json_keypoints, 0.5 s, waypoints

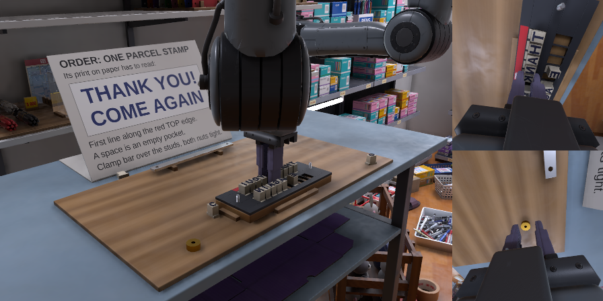R 430 -207 877, 0 0 -100, 100 -3 0, 28. L 249 -13 846, 0 0 -100, -100 2 0, 15. Base. Camera -245 574 1177, 68 -65 -34, -70 -72 -3
{"right": {"points": [429.4, -207.2, 997.2, 405.6, -206.4, 877.1, 453.8, -207.7, 877.2]}, "left": {"points": [249.4, -12.7, 965.6, 231.8, -12.2, 845.6, 266.9, -13.0, 845.6]}, "base": [0.0, 0.0, 0.000]}

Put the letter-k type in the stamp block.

{"right": {"points": [429.6, -207.4, 997.3, 405.8, -206.6, 877.2, 454.0, -207.9, 877.4]}, "left": {"points": [249.6, -12.9, 965.4, 225.5, -12.1, 845.4, 273.6, -13.2, 845.4]}}
